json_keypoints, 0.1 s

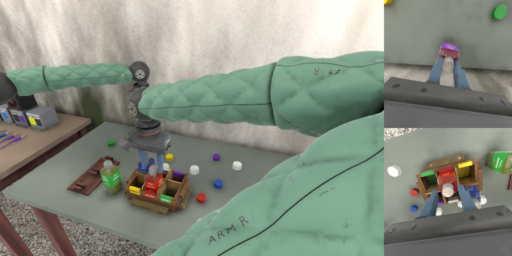R 553 -204 142, 0 0 -100, 1 100 0, 43. L 882 4 125, 0 0 -100, 16 99 0, 24. Camera 135 -451 556, 83 24 -50, 29 -96 2
{"right": {"points": [552.4, -203.5, 262.4, 552.4, -235.5, 142.5, 553.0, -172.2, 142.3]}, "left": {"points": [881.9, 4.6, 245.2, 885.2, 25.9, 125.1, 878.1, -17.6, 125.3]}}

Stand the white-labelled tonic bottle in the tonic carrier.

{"right": {"points": [557.6, -216.0, 293.2, 557.9, -249.6, 173.3, 557.9, -183.2, 173.1]}, "left": {"points": [878.7, 3.0, 260.9, 881.7, 20.1, 140.9, 875.9, -14.8, 141.0]}}
